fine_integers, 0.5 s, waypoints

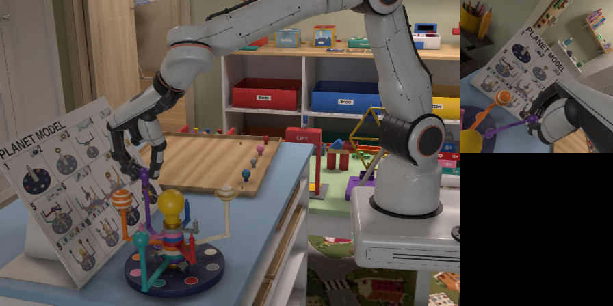R 629 246 167, -4 -20 -98, 98 -18 -1, 18, tips 21 45 177, 34 84 178, 8 86 178, -15 61 80, -31 59 72. Base. Camera 268 1311 590, 16 -93 -33, -99 -16 -2
62891,24610,16732,23038,19273,-2431,1829,2132,4546,17701,3375,8430,17791,829,8582,17808,-1471,6118,7957,-3139,5942,7235,0,0,0

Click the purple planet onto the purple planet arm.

62911,24550,15405,23037,19273,-2432,364,2251,6156,17271,3253,7685,17567,805,7756,17486,-1505,6166,7918,-3076,5933,7237,0,1,0
